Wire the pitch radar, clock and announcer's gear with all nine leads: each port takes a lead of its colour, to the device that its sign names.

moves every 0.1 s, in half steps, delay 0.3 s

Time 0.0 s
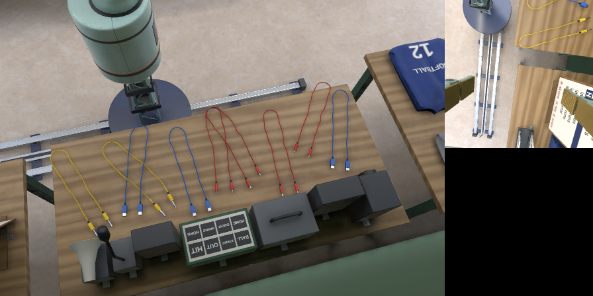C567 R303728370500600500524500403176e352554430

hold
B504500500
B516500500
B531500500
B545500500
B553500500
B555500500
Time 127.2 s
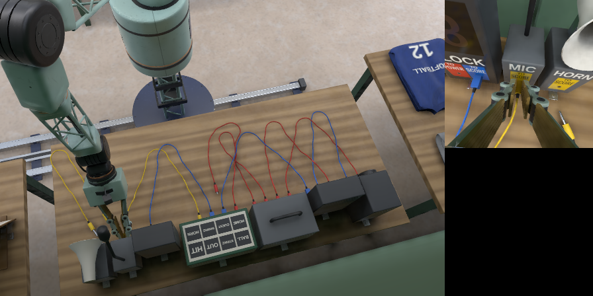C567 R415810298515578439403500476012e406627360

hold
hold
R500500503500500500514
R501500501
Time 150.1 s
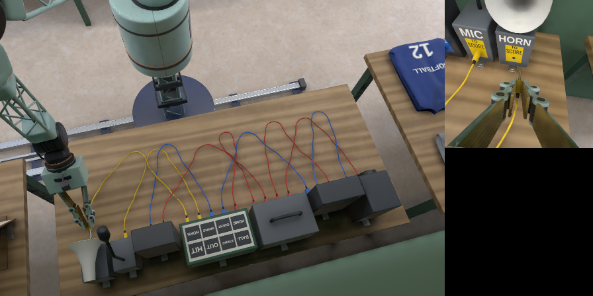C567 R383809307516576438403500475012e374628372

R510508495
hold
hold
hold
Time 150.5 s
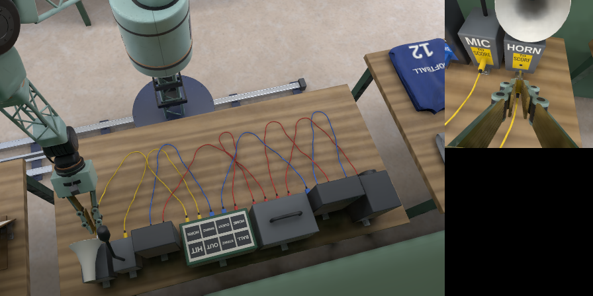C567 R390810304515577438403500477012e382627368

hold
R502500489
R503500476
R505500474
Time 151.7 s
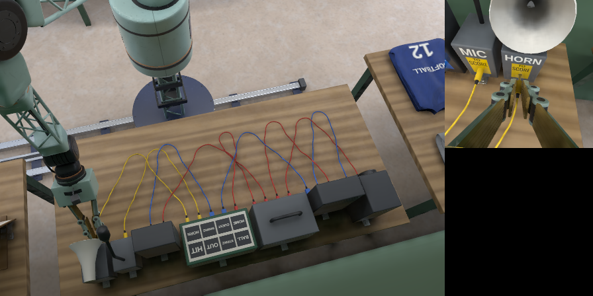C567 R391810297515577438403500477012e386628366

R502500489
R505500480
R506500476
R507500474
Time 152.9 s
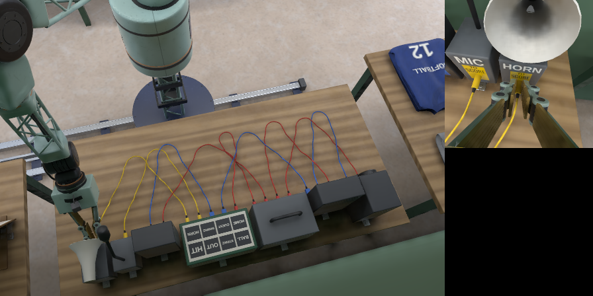C567 R392810292514579440403500477012e389628365

hold
hold
R501500501500500500514
hold
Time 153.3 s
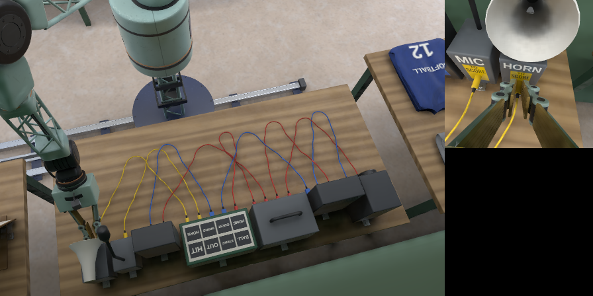C567 R392810293515577438403500477012e387629365

hold
hold
hold
hold
hold
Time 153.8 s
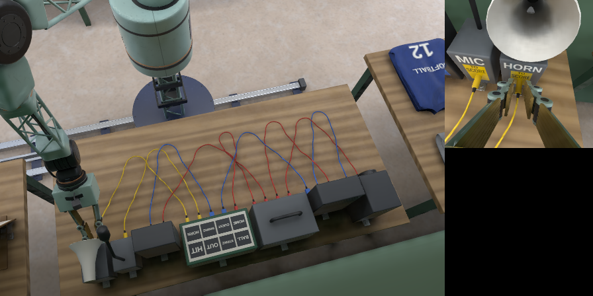C567 R392810293515577438403500477027e388629365

hold
R499490504
R498474511
R493454526500500500540
R488436546500500500540
R483432569500498500540
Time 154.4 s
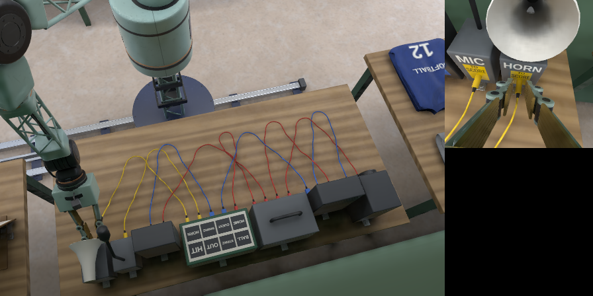C567 R392810293515577438403500477026e387629365

R478438586501498499540
R477452596501498499528
R476458600
R477464596
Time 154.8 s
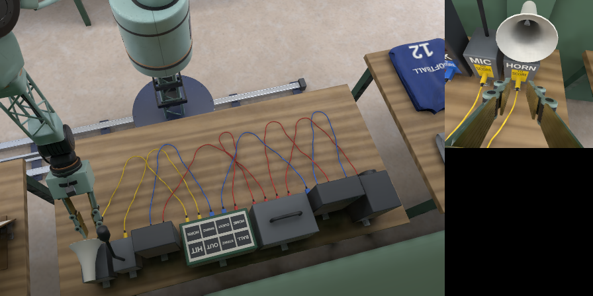C567 R390798302514576437403499477042e385616373

R480470587
R483476569
R488484549
R495494526
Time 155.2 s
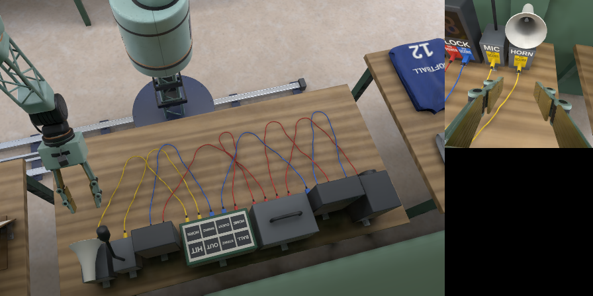C567 R385788322514576437403499477070e377606383

R499498510501500499500
hold
hold
hold
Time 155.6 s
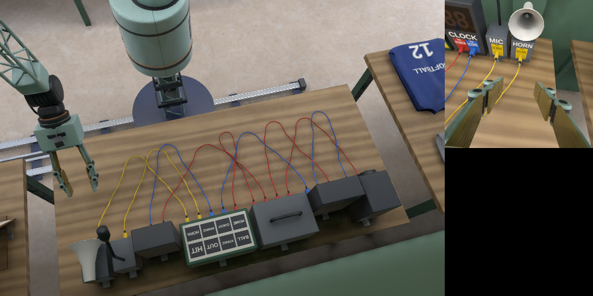C567 R382784333515576437403499476070e372602389

hold
hold
hold
hold
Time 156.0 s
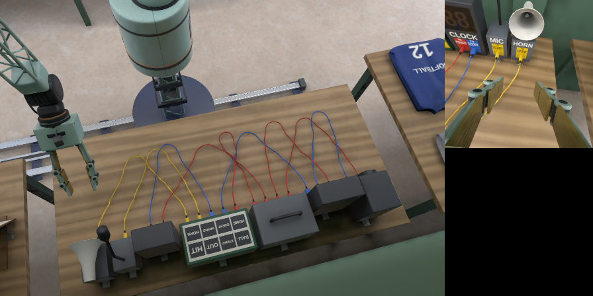C567 R383784334515577437403500476070e372601389

hold
hold
hold
hold
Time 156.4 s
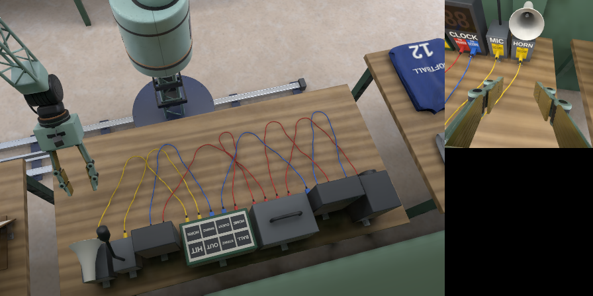C567 R383784334515577437403500476070e372601389

done
